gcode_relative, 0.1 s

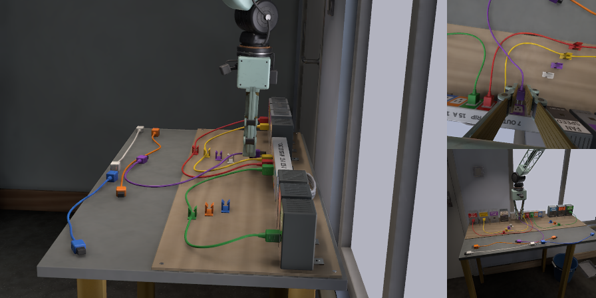R 816 506 876, -1 -1 -100, -1 100 -1, 21. Base. Camera 820 -1160 1330, -4 96 -27, 100 5 3

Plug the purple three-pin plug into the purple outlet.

G91 G1 X0.0 Y0.0 Z0.0 A0.3 B-0.1 C0.3 S0.3
